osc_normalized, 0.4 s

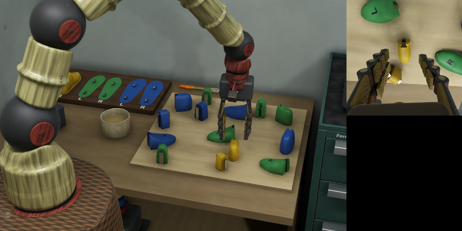R 512 -368 881, 0 1 -100, 8 -100 -1, 55. Base. Camera -885 -600 1822, 81 24 -53, 27 -96 -2

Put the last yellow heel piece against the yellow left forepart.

[0.001, -0.002, -0.094, 0.003, 0.002, 0.014, 0.16, 0.000, 0.000, 0.000]
